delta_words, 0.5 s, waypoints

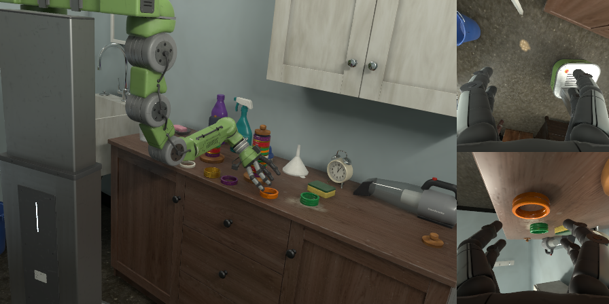R 209 584 1481, 71 64 -29, 38 -1 92, 100, tips 18 -58 147, 18 58 146, -18 58 146, -18 -58 147. L -726 588 1770, 0 100 0, 92 0 -39, 126, tips 18 74 147, 18 -74 147, -18 -74 147, -18 74 147. Base. Camera 646, 3 31 95, 100 -9 0

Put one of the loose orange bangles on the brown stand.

R right 10 down 22 near 3 close 29t500513499i500482500m500481500r500516500 L right 0 B500500500
